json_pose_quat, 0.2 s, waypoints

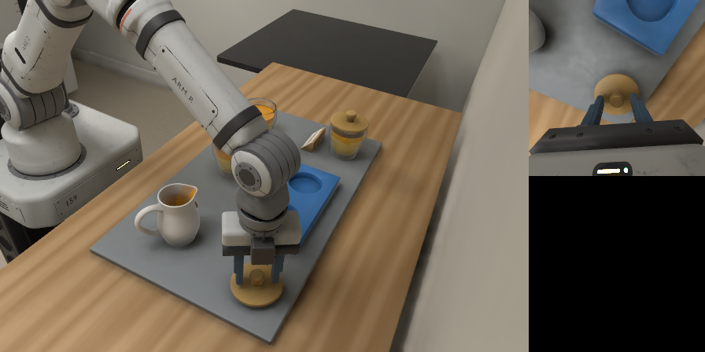R 658 -68 847, 0 0 -100, 82 58 0, 46. Camera 856 -452 1394, -36 69 -62, 86 50 6
{"arm": {"position": [0.658, -0.068, 0.847], "rotation": [0.000, -0.460, -0.888, 0.000], "gripper": 0.046}}

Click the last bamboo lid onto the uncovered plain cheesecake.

{"arm": {"position": [0.657, -0.069, 0.837], "rotation": [0.002, -0.464, -0.886, -0.002], "gripper": 0.006}}
